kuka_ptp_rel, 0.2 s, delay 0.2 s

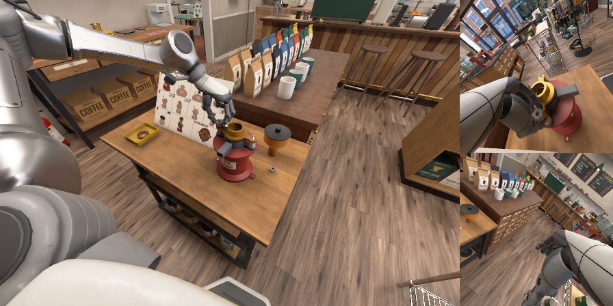R joints 16 107 31 108 -75 94 -150, 407 -388 444, 0 0 -100, 100 0 0, 104, tips 9 -10 133, 25 112 135, 7 113 135, -11 113 131. L joints 105 85 -116 102 -35 48 113, 550 273 213, 0 0 -100, -25 97 0, 16, tips 16 -36 133, 27 -68 135, 6 -68 135, -11 -44 65. Torso joints 645. Base. Head 25 45. Camera 128 34 545, 64 29 -71, 42 -91 0

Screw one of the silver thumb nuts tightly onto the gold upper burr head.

R: PTP_REL {A1 0.05, A2 -0.03, A3 0.07, A4 0.04, A5 0.00, A6 0.10, A7 0.05}
L: PTP_REL {A1 -1.05, A2 -6.93, A3 1.74, A4 -7.86, A5 -1.34, A6 15.98, A7 -19.03}
L: GRIP(0.9)
L: SET_ring({ring_x 0.0, ring_y -0.5, ring_z -1.0})
